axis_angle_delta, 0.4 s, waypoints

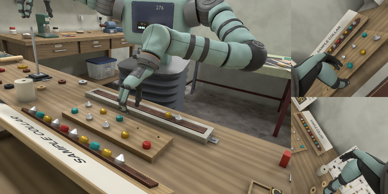R 442 -277 275, 0 0 -100, 100 0 0, 81, tips 13 -10 103, 18 89 104, 3 90 105. L 520 93 58, -1 1 -100, -97 26 1, 38, tips 13 -14 104, 20 -64 105, 5 -64 105. Camera 981 289 299, -87 -30 -39, -34 94 6

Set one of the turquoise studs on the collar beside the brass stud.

right position: -0.1 0.0 0.0
left position: 1.6 -2.8 -0.1; rotation: -0.53 -0.85 0.01 0.5; gripper: 3.8; thumb: 0.0 0.0 0.0; index: 0.0 0.0 0.0; middle: 0.0 0.0 0.0
